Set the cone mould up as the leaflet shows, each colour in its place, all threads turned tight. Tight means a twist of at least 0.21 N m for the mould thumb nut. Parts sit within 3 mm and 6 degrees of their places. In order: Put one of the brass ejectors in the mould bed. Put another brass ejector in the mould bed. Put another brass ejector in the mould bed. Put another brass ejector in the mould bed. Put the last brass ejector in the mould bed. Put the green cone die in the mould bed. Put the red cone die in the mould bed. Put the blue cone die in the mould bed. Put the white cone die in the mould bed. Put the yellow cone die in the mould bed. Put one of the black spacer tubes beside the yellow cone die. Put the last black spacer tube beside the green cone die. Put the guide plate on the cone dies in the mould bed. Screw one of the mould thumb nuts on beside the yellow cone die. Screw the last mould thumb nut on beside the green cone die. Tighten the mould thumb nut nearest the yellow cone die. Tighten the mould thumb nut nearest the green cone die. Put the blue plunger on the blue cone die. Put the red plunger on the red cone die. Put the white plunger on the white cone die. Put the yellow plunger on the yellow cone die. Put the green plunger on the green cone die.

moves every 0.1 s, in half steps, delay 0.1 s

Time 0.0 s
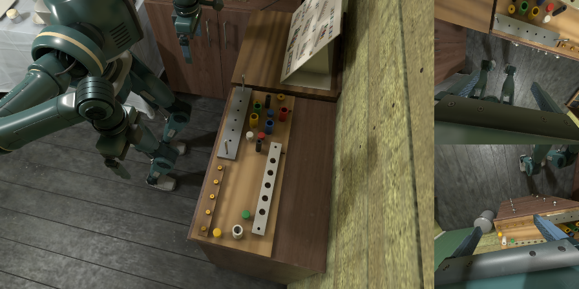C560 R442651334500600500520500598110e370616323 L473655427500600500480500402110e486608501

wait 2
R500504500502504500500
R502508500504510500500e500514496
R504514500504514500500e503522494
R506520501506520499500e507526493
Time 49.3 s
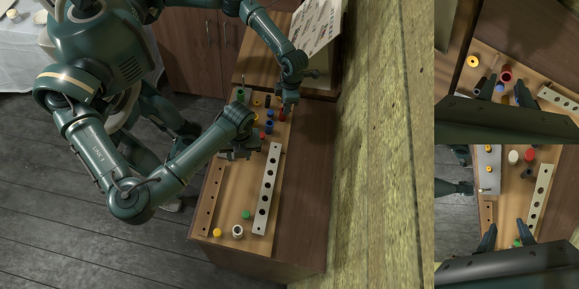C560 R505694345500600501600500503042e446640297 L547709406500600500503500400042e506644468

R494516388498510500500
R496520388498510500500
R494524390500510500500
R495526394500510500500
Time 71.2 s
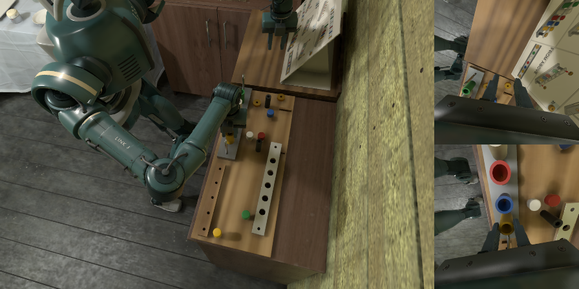C560 R498711382500600500599500490029e462649315 L541686456499600500600501497032e494631514

hold
R500502500500502500510
hold
R500502502500500500500
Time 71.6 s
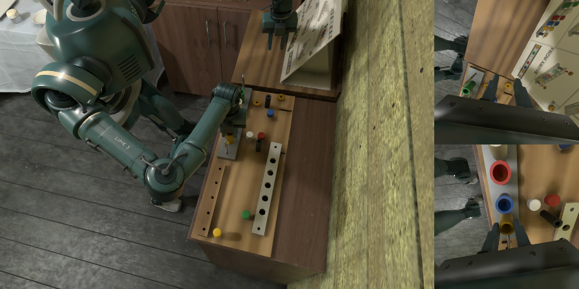C560 R498711382500600500599500489038e462649315 L541686456499600500600501497032e494631514

hold
R500492500
R500476498
R502466498
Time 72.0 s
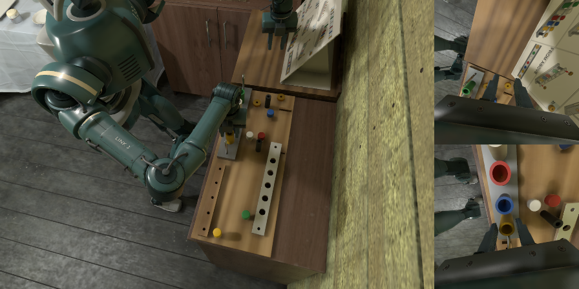C560 R498710382500600500599500489039e463648315 L541686456499600500600501497032e494631514

R506462499
R520468496500500500493
R541476487
R560484480
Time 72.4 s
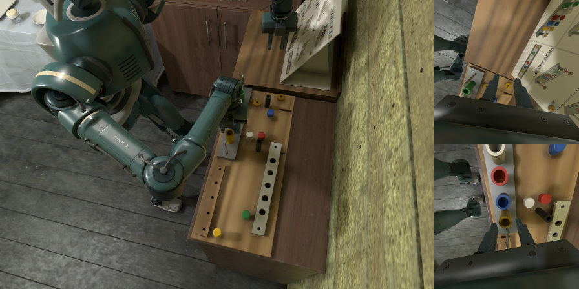C560 R501703381500600500599500489032e464645315 L541686456499600500600501497032e494631514

R570492479
R576500477
R570506477
R556512483
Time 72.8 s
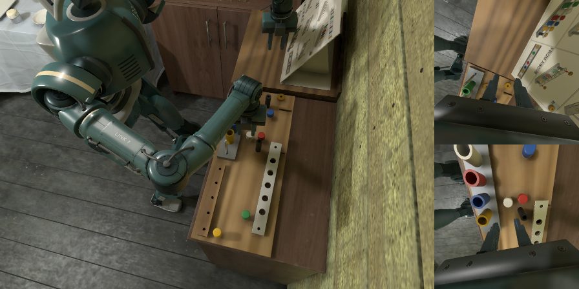C560 R516702376500600500599500489032e467644320 L541686456499600500600501497032e494631514

R537518489
R517524494
R506524497
R500518500
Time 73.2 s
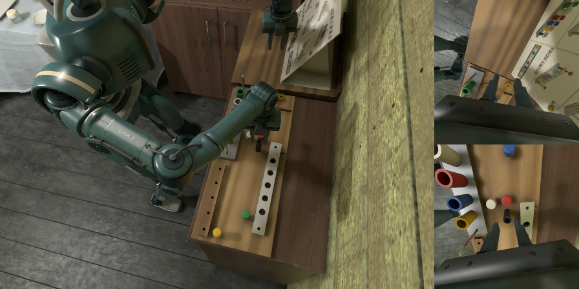C560 R523706374500600500599500489032e468646322 L541686456499600500600501497032e494631514

R500508500500500500500
hold
hold
hold
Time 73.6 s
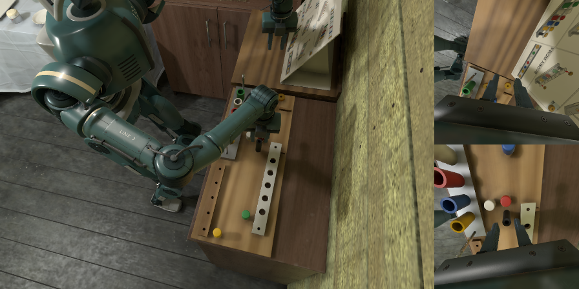C560 R523707374500600500599500489032e468646322 L541686456499600500600501497032e494631514

R500522500
R502540500
R500540500
R500526500
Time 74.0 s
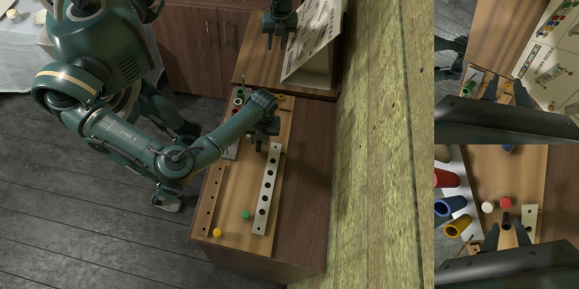C560 R523713374500600500599500489032e468649323 L541686456499600500600501497032e494631514

R500512500
hold
hold
R500500500500500500468
hold
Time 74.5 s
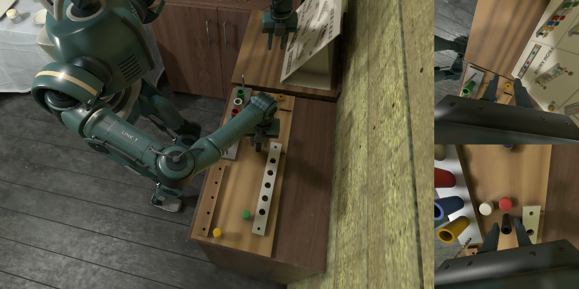C560 R523715374500600500599500489032e468650323 L541686456499600500600501497032e494631514

hold
hold
hold
hold
R500488500
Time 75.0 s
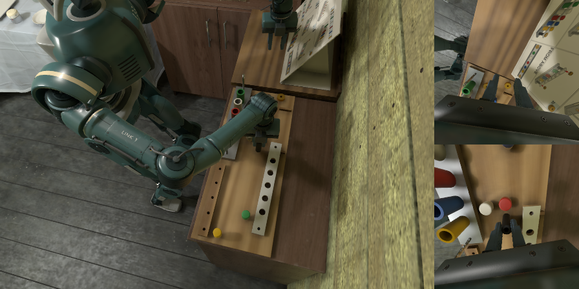C560 R523715374500600500599500489019e468650323 L541686456499600500600501497032e494631514

R500464500
R490438499
R471422496
R450412490
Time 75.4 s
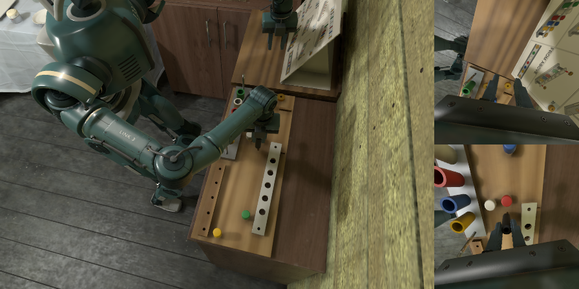C560 R520704374500600500599500489019e467644320 L541686456499600500600501497032e494631514

R434412488
R424418485
R417426484
R422446486
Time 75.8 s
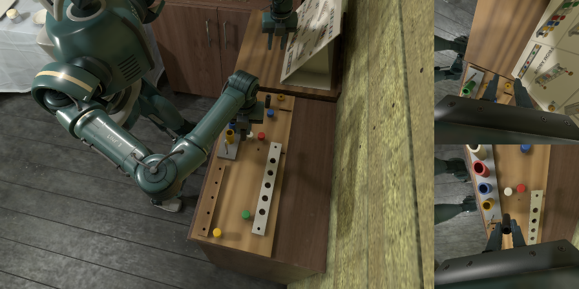C560 R507688371501600500599499489019e462638312 L541686456499600500600501497032e494631514

R434474488
R455498492
R479518497
R494522499
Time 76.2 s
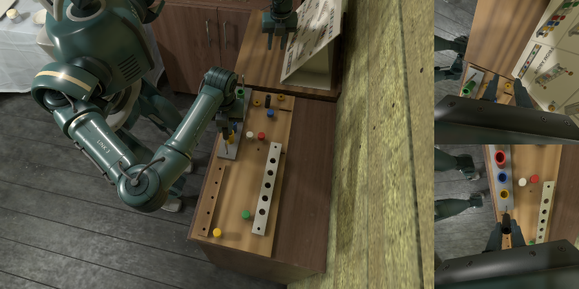C560 R495683369500600500599500489019e455636305 L541686456499600500600501497032e494631514

R500512500
hold
hold
R500512500
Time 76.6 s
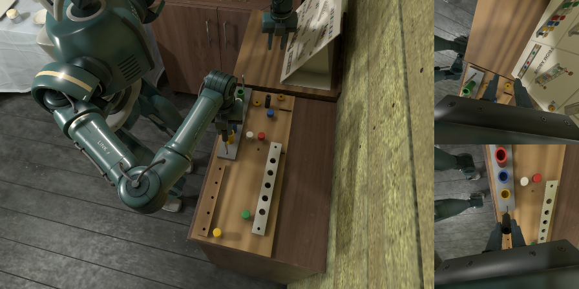C560 R495686369500600500599500489019e455637305 L541686456499600500600501497032e494631514

R500524500
R500526498
R500522498
R500514500
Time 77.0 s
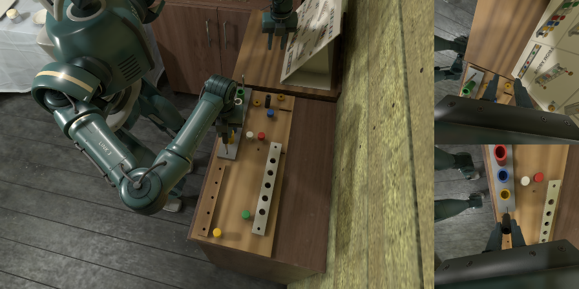C560 R495690369500600500599500489019e455639305 L541686456499600500600501497032e494631514

hold
hold
hold
R500516500 L496508480500498500500
R500534500 L491516457
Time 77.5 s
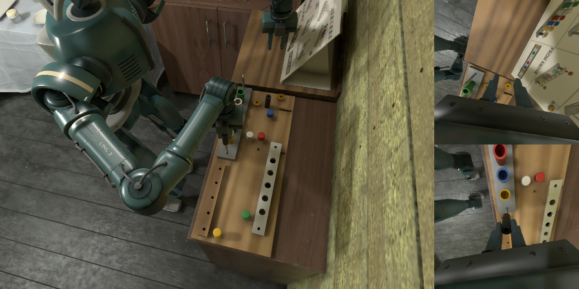C560 R495691369500600500599500489019e455640305 L541686456499600500600501497032e495631514

R500556500 L488526437502498500500
R500568500 L487532425502496500500
R500568500 L484536419500496500500
R500558498e499522504 L481540416500496500500
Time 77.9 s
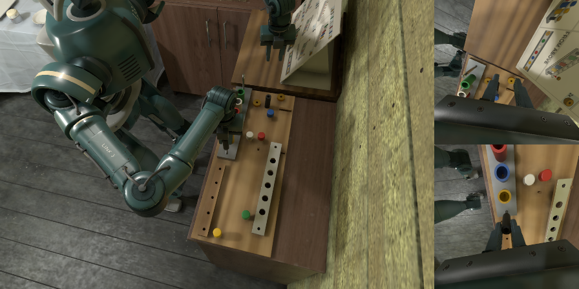C560 R495702369500600500599500489019e454645305 L539691444499600501600501499032e499633507

R500538498e498510500 L484544417500496500500
R500518500 L487544425
R500506500 L488540439498498498500
R500502500500500500510 L490538455
